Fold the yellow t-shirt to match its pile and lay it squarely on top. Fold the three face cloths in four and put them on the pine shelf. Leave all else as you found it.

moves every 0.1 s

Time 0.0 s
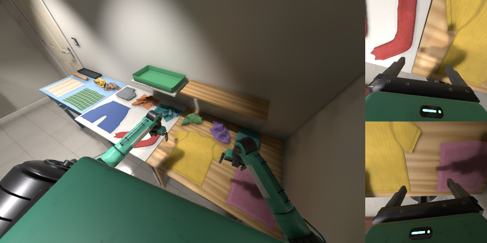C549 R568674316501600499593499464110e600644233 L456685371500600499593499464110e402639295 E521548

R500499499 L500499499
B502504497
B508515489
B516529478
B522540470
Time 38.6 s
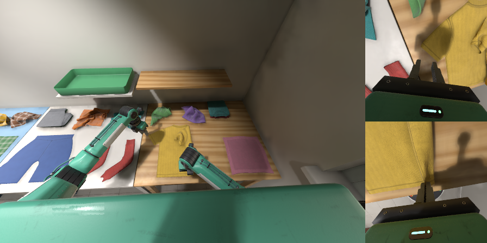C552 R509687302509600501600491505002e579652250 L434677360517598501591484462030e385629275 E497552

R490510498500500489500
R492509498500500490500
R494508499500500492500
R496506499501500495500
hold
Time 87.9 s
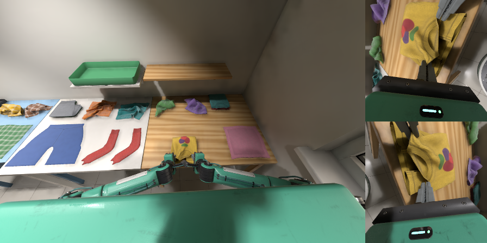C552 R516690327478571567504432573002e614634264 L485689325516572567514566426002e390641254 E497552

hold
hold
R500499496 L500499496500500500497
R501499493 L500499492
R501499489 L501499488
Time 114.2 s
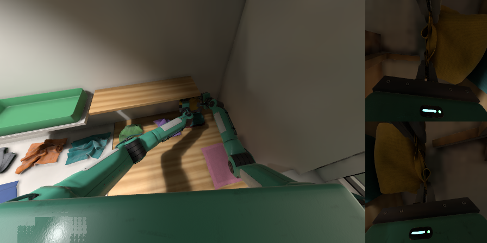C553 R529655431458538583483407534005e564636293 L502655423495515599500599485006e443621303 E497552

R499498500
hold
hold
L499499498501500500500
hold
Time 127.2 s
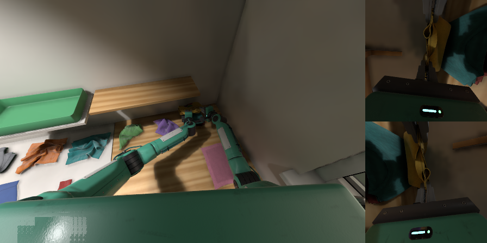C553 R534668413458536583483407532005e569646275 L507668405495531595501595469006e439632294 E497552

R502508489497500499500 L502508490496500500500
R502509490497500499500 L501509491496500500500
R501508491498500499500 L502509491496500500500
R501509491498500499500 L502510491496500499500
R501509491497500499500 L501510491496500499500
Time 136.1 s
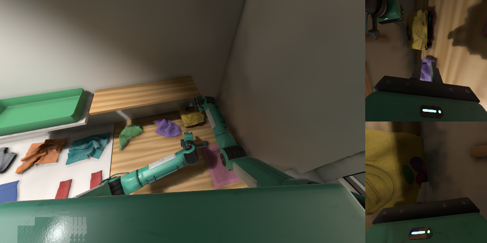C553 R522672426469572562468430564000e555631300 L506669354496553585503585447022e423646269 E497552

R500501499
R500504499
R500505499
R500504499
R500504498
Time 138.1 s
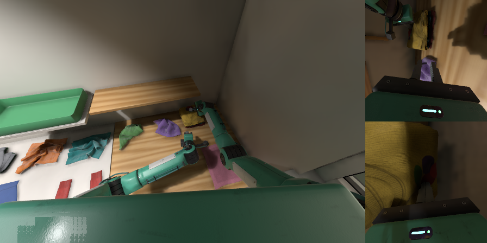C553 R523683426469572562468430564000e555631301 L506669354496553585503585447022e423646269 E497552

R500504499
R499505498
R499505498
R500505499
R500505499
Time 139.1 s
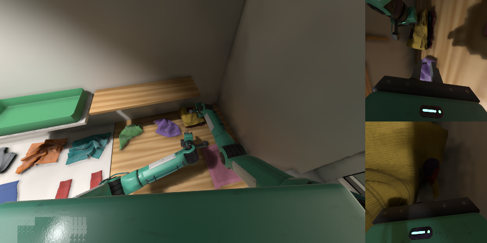C553 R523687426468572562468430564000e554630301 L506669354496553585503585447022e423646269 E497552

R500480498
R500470498
R501466496e500502497
R502470494e500504495
R503476491
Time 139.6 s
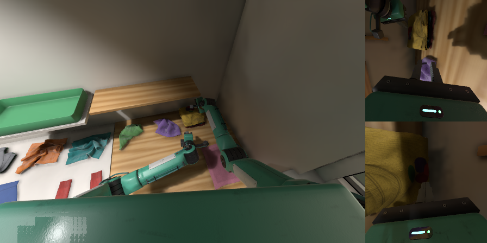C553 R523673424469572562468430564000e555633298 L506669354496553585503585447022e423646269 E497552

R508483484501500500500
R512485477502500501500
R515489472
R517491471501500501500
R514495475
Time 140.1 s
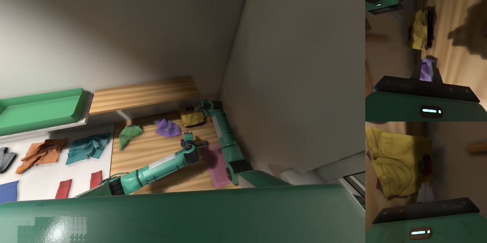C552 R530667412468570564468429563000e562641287 L506669354496553585503585447022e423646269 E497552

R511498481501500500500e506509483
R505499490
hold
R499499499
hold
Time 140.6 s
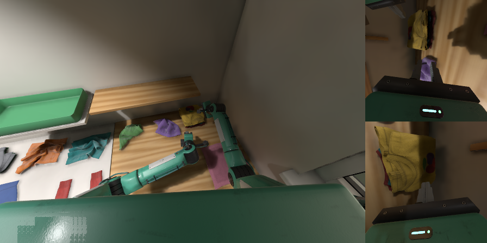C553 R533667408468570564468428562000e563644282 L506669354496553585503585447022e423646269 E497552

B499500501
B491498510
B476495527
B461492543
B452490553
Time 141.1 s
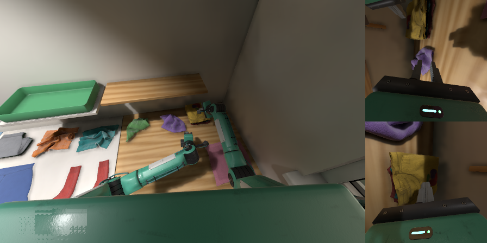C553 R532667407468570564468429562000e564644281 L506669353496553584503585447022e424646271 E497552

B452490553
B459492547
B472495533
B488497515
hold
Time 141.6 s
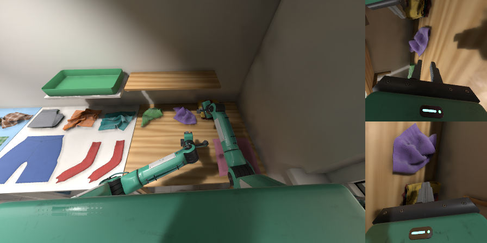C552 R532667409468570564468428562000e563643284 L506669356496553585503585447022e423646271 E497552

hold
hold
hold
hold
hold
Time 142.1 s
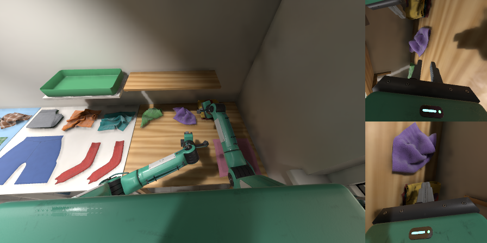C552 R532667408468570564468428562000e564644282 L506669354496553585503585447022e423646269 E497552

hold
hold
hold
R505498490497502500509 L491499499497501499503
R510499481494505500522 L482500499493501498500
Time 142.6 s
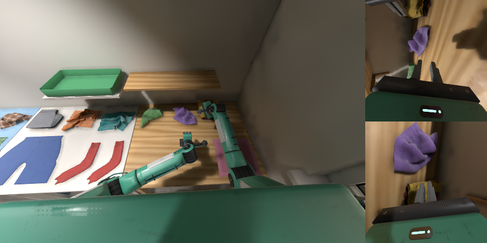C553 R534667406469572563470430565018e563644281 L503669354497556583503583444025e422646269 E497552

R516500471490509500500 L471501500488501497500
R519501464487511501515 L465501500485502495500
R521501461486512501500e498507483 L463501501483503495500
R520502460485512501515e497507484 L464502500483503495504
R519503458485512501500e498506484 L466502499483502495500
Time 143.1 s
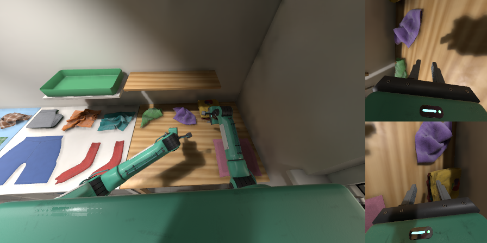C552 R544667386480585549487448584052e564648272 L485671355505577563507563423029e407642269 E497552

R518504458485511500512e499506484 L468503498483502495500
R517505457486509499500e500505485 L470503498484502496500
R515506457487507498508e502505484 L472503498484502497500
R515509456487504497500e505505482 L474503498485501498500
R515513456488502496509e507505480 L475504497486501499500
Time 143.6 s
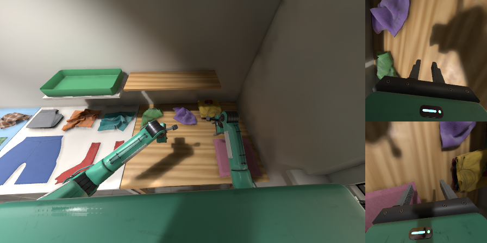C552 R552671366487594532497468595072e565651262 L471672355512591540507540409029e395637272 E497552

R514519456489500496500e508505477 L475504496486501500500
R513523455489500495509 L476503496486501500500
R512526455488500495500 L478504496486501499500
R511528455489500496507 L479505495486501499500
R509528458490500496500e505503473 L482504495487501500500
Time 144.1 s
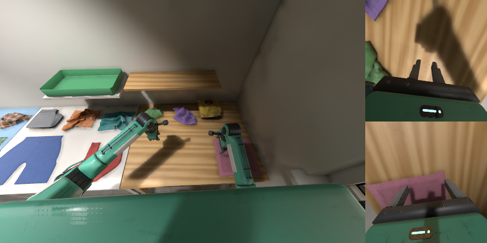C552 R559685340496599510496490599097e570654247 L457675353514598513505512401029e390632275 E497552

R508526462491500496503e503502477 L485503495489501500500
R506521470493500497500e502501482 L489503496491500500500
R504515479495500498500 L493502497494500500500
R502508488 L497501498497500500500
L499500499499500500500
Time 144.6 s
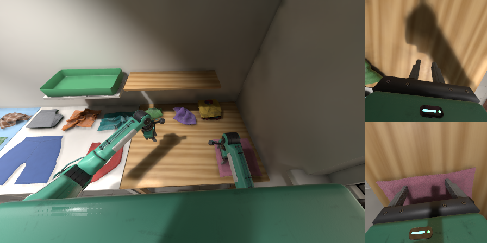C552 R561693329500600501496499600100e571654237 L453676351514599501505500400029e389630277 E497552

hold
L500499499
hold
hold
R500499500
hold
hold
L500499499
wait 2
R500500499
hold
R500501499
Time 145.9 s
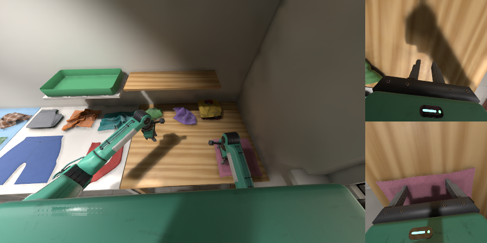C552 R561693329500600501496499600100e571654237 L453676351514599501505500400029e389630277 E497552

hold
R501501499
R501501499
R500501499
R500501499
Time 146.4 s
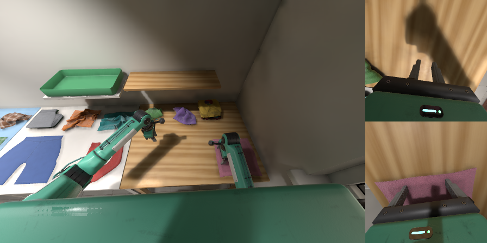C552 R561694329500600501496499600100e571654237 L453676351514599501505500400029e389630277 E497552

R500501499
R500501499
R500501500
hold
R500500499
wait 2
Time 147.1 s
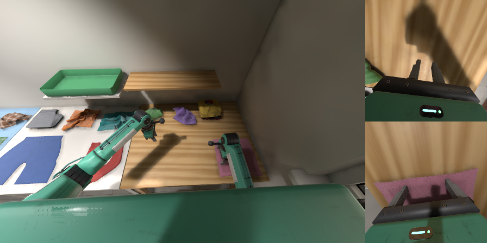C552 R561695329500600501496499600100e571654237 L453676351514599501505500400029e389630277 E497552

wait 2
R500500500
R500501500
R500501499
R501501499500500500500
hold
R497500499
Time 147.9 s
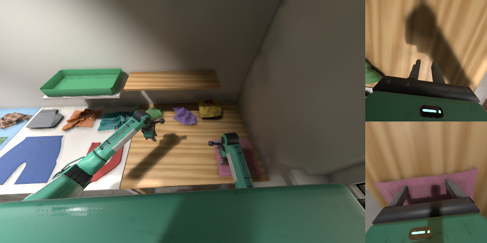C552 R561696329500600500496500600100e572654237 L453676351514599501505500400029e389630277 E497552

R491500499
R482501498
R474500498
R468500498
R467501498500500500500
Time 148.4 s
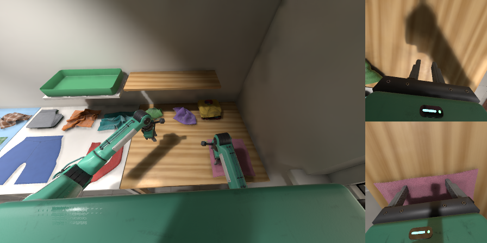C552 R549696329500600500496500600100e566655238 L453676351514599501505500400029e389630277 E497552

R468500498
R468500497
R468501497
R468500497
R468500498
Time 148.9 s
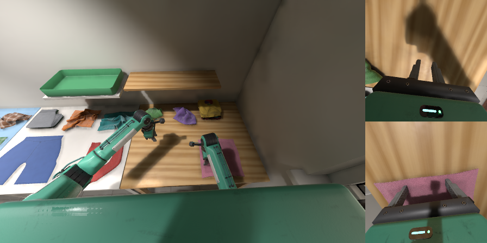C552 R532696328500600500496500600100e558655239 L453676351514599501505500400029e389630277 E497552

R468501498
R469500498
R469500498
R469501498
R469500497
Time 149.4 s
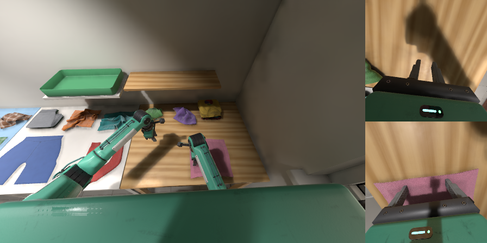C552 R516696327501600500496500600100e549654241 L453676351514599501505500400029e389630277 E497552

R468500497
R468501498
R469500499
R469500498e490497510
R469500498e494497513
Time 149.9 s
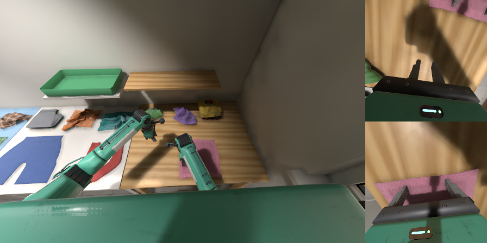C552 R498696326501600500496500600100e541653244 L453677351514599501505500400029e389630277 E497552

R470501498e497498516
R470500498e499498518
R473500497e501498519
R478501498e500497515
R484500499
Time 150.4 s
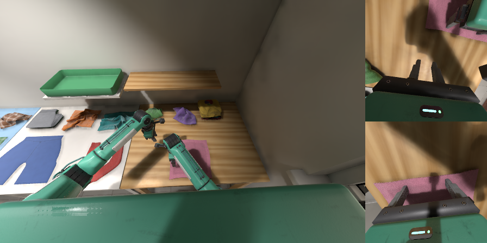C552 R485696326501600500496500600100e540652252 L453677351514599501505500400029e389630277 E497552

R490500498e497498507
hold
R500500500
hold
hold
R504492501500499501496
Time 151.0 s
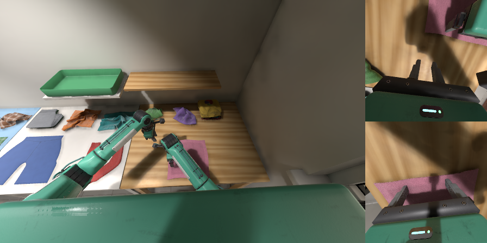C552 R482696326501600500496500600100e540651254 L453677351514599501505500400029e389630277 E497552

R507483503500499501491 L503499499
R512477505500500501492 L505499500
R516475507500500501491 L507499500500500501500
R521480510499500500491 L510501500499500502500
R526488513499500500491 L513502500499501502500
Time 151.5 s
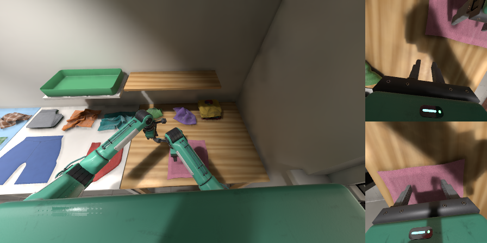C552 R488686329499600499495501600079e543651257 L456677352513599500505500400029e392631278 E497552

R531492516499500500491 L515503501499501502500
R534493517499500500491 L517505502499500503500
R537494518499500500491 L519506502499500503500
R537495519499500500491 L519507502499500503500
R537497519e515498513 L518508501499500503500
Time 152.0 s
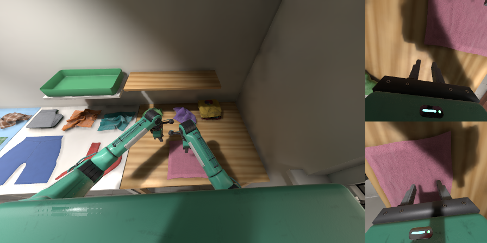C552 R504683338499600497495502600055e552651263 L463680353509600498504498400029e400632283 E497552

R535499518499500499491 L518508502499500502500
R533500518 L517508502499500502500
R531503518499500500492 L516509501499500503500
R529508518 L515510501
R528512518500500500495 L515511501499500502500
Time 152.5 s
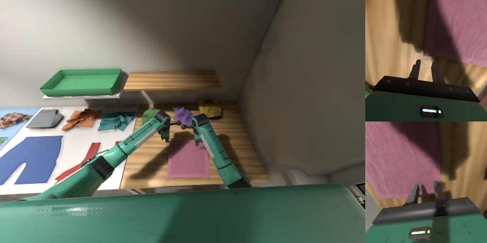C553 R524684349499600495495505600038e561649269 L473686354504600496504496400029e409633287 E497552

R525515517 L514511501499500502500
R522515515500500500497 L512510501500500502500
R517512512 L509508500
R512509508 L506505500500500501500
R506504503500500500500 L503502500
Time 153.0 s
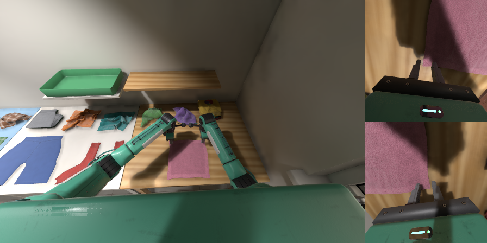C553 R534692356499600495495505600030e566648272 L479691355500600495504495400029e415633289 E497552

hold
hold
hold
hold
R500502499 L500502498
R500504498 L500504497
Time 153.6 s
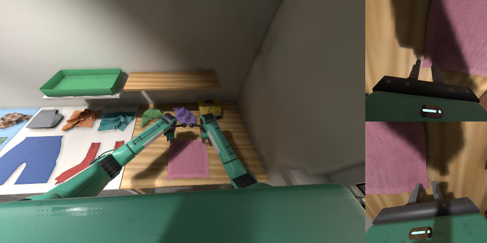C553 R535693357499600495495505600030e566648273 L479692355500600495504495400029e416633289 E497552

R500505498500500499500 L499505497
R500505498 L499505498
R500505498 L499505498
R500504497 L500504498
R500502498 L500502498
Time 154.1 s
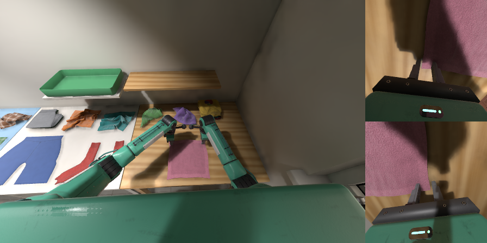C553 R535695356500600495495505600030e566648272 L479695354500600495504495400029e416634288 E497552

hold
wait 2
R500500499 L500500499
R500501499 L500501499
R500502499 L500502499
R500502499 L500502499
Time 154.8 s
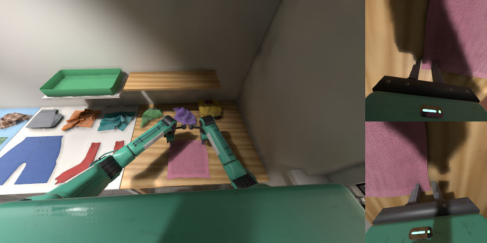C553 R535696356500600495495505600030e566648272 L479695354500600495504495400029e416634288 E497552

R500502499 L500502498
L500503499
R500502499 L500503499
hold
L500503499
hold
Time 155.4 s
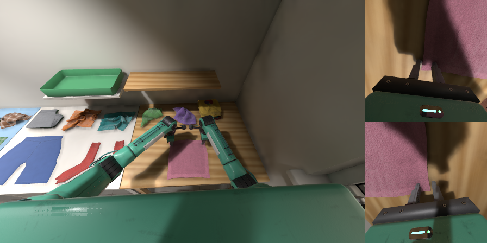C552 R535696357500600495495505600030e566648272 L479696354500600494504494400030e416634288 E497552

R500502498500501500496 L500502499500500500496
L500502498
R500502497500500500495 L500502497501500500493
L500502497
R500502497500500500495 L500502497500500500495
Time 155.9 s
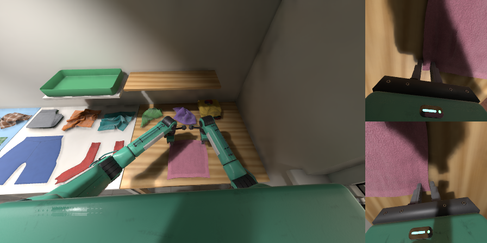C552 R535696356500600494495506600018e566648272 L479696353500600495504495400018e416634288 E497552

R500502496 L500502496
R501502496500500500495 L500502496500500500494
R501502496
R501503496500500500495 L499502496500500500495
R501502496 L499502496
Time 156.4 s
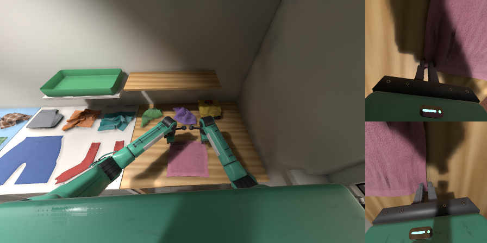C552 R535696355500600495495505600011e566648271 L479696353501600495504495400010e415635287 E497552

R501502495500500500496 L499503496500500501497
L499503496
R501503496499500500497 L498503496500500500497
R501503496 L498503496
hold
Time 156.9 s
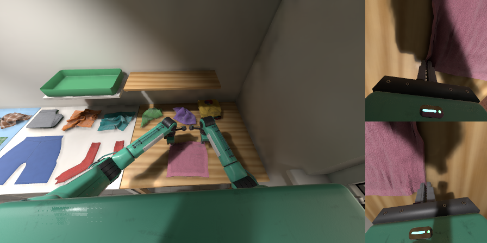C552 R535695354499600495495505600005e567649270 L479696352501600495504495400003e415635286 E497552

R501503497500500499500
R501503497500500499497 L498502498499500501497
hold
R501503498
hold
